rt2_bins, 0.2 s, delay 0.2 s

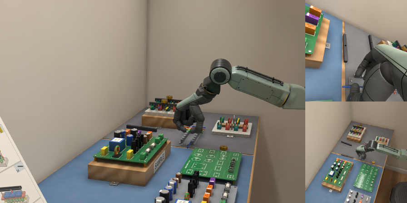R 700 95 903, -4 2 -100, 89 -45 -5, 9, tips 22 35 128, 24 73 131, 8 53 89, -13 48 80. Base. Camera 399 1483 1320, 30 -93 -21, -95 -31 2

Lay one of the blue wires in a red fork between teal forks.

0 128 128 126 127 125 155 247 129 129 126 129 125 126 128 128 126 128 129 125 128 128 128
